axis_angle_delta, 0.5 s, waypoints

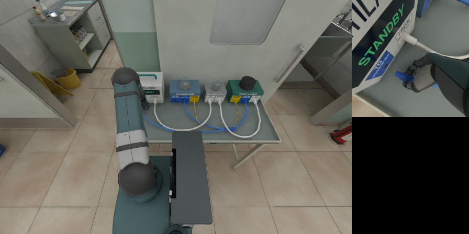R 219 -603 47, 64 -29 -71, -75 -3 -66, 15, tips 14 32 124, 24 62 125, 5 63 124. Base. Head -90 54. Camera -60 100 885, 0 -58 -81, -100 0 0

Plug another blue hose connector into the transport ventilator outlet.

position: 0.1 -1.1 -0.1; rotation: 0.16 -0.22 -0.96 3.1; gripper: 0.0; thumb: 0.6 2.8 -1.1; index: -0.2 -1.4 -0.6; middle: 0.0 -1.5 -0.7
base: 0.0 0.0 0.0
head: 0.1 0.0
